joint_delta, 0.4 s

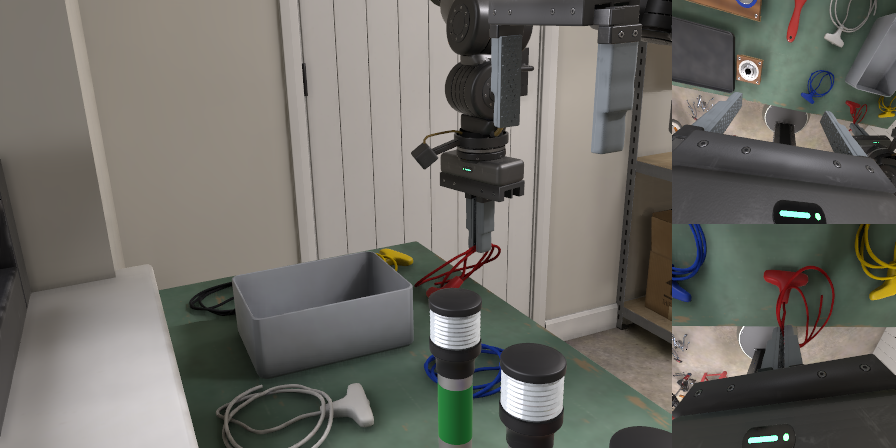R joints 106 19 -116 112 -66 7 167, 477 -147 86, 0 0 -100, 23 -97 0, 4. L joints 128 6 -130 68 -74 48 145, 610 168 312, 0 0 -100, 0 -100 0, 110. Torso joints 727. Camera 932 582 409, -30 -90 -32, -94 34 -6

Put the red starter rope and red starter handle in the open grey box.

R593511541481451615475497 L500501501501500499501500
